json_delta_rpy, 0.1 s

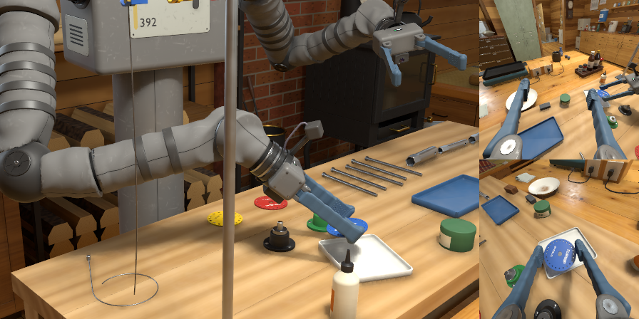R 514 102 69, 45 65 -61, 82 -57 0, 68. L 417 400 283, 90 -34 -26, -40 -90 -20, 124. Camera 1202 -633 526, -76 56 -33, 59 81 2

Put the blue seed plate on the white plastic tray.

{"right": {"position": {"x": 5.4, "y": 3.9, "z": -5.8}, "rotation": {"roll": 0.8, "pitch": -0.4, "yaw": -1.2}, "grip": 0.50}}
